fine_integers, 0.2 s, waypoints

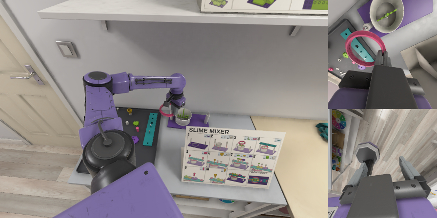R 348 -376 365, 0 0 -100, 0 -100 0, 94. L 436 503 172, 0 0 -100, 22 -98 0, 4. Base. Head 58 46. Camera 93 68 772, 37 59 -72, 85 -53 0
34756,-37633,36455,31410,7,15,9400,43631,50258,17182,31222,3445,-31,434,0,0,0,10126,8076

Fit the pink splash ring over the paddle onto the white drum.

34749,-37665,36370,31415,6,9,9400,47553,48987,18182,31480,163,51,9,-4,-1,0,10106,8077
